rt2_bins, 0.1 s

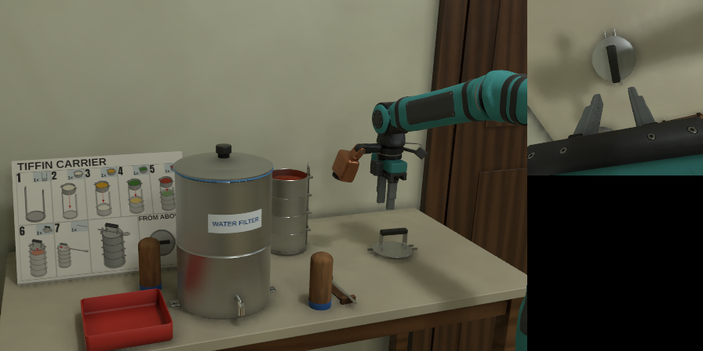R 626 87 147, 0 0 -100, -100 -7 0, 40. Base. Camera -800 772 679, 93 -23 -29, -24 -97 2

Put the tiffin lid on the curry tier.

0 128 125 121 127 128 125 163 128 128 128
